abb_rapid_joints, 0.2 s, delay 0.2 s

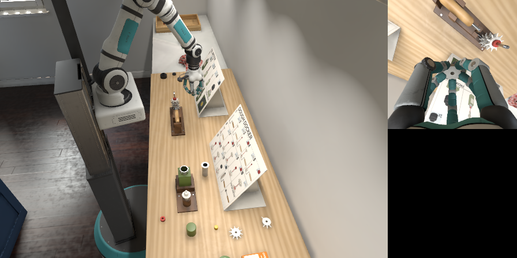R joints -20 27 120 0 33 -37, 486 154 208, 1 0 -100, 54 84 0, 30, tips 0 -22 147, 22 -7 146, 13 18 147, -14 19 147, -21 -7 146. Torso joints 872. Base. Camera 72 -1038 1059, 24 70 -67, 94 -34 -2
MoveAbsJ [-19.9,27.0,119.5,-0.3,33.1,-37.5], vmax, fine, tool0;
g_MoveTo 29.6;
Set_thumb [0.0,-22.4,146.7];
Set_index [21.6,-6.9,146.5];
Set_middle [13.1,18.2,146.5];
Set_ring [-13.7,19.0,146.6];
Set_little [-21.2,-6.7,146.3];
Set_torso [872.3];
Set_base [0.0,0.0,0.0];

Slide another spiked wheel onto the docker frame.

MoveAbsJ [-32.6,24.9,123.3,0.3,31.6,-25.4], vmax, fine, tool0;
g_MoveTo 14.6;
Set_thumb [0.0,-9.5,140.0];
Set_index [5.2,-2.0,138.0];
Set_middle [3.8,5.2,138.3];
Set_ring [-3.0,3.6,137.1];
Set_little [-4.9,-1.8,138.0];
Set_base [0.0,0.1,0.0];
